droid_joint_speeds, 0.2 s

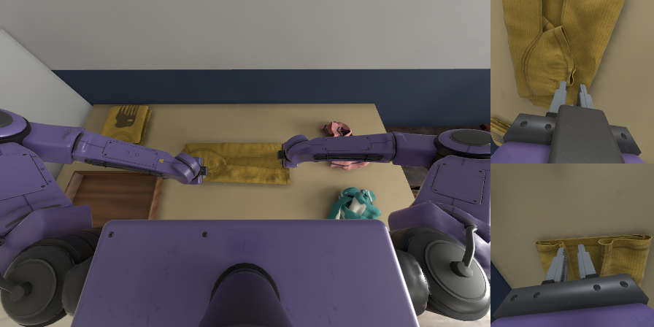R joints 85 52 62 123 -110 -75 17, 426 -172 827, 31 0 -95, -95 1 -31, 24. L joints 104 50 39 138 -117 -69 31, 356 182 840, 30 0 -95, -95 0 -30, 24. Torso joints 788. Base. Head 0 66. Camera 110 0 1481, 41 0 -91, 0 -100 0

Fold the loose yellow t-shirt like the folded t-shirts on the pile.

[0.31, 0.11, 0.06, 0.02, 0.88, -0.16, -0.40, 0.66, 0.30, -0.10, 0.11, 0.06, 0.81, 0.01, -0.29, 0.70, 0.001, 0.000, 0.000, 0.00, 0.00, 0.00]
